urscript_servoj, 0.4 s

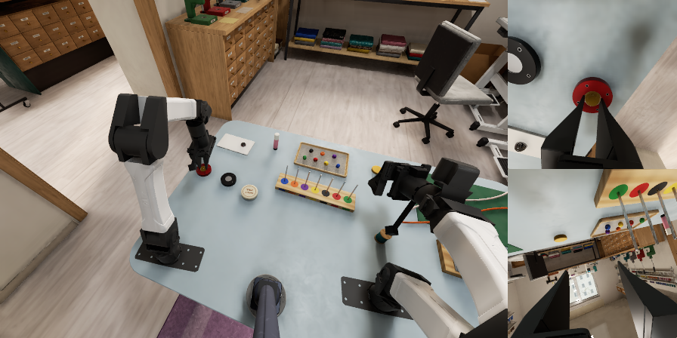R joints -13 -39 149 11 68 -7, 349 -305 122, 86 19 -48, -16 98 10, 75. L joints -2 22 101 54 90 0, 387 310 24, 6 0 -100, -3 100 0, 23. Camera -85 15 640, 62 12 -77, 19 -98 0
servoj([-0.2267, -0.6728, 2.6049, 0.1865, 1.1834, -0.1150]) # right
rq_move(0) # right
servoj([-0.0318, 0.3765, 1.7561, 0.9508, 1.5664, 0.0000]) # left
rq_move(175) # left

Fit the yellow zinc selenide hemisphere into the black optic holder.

servoj([-0.0307, 0.3642, 1.7345, 0.9934, 1.5664, -0.0082]) # left
rq_move(180) # left
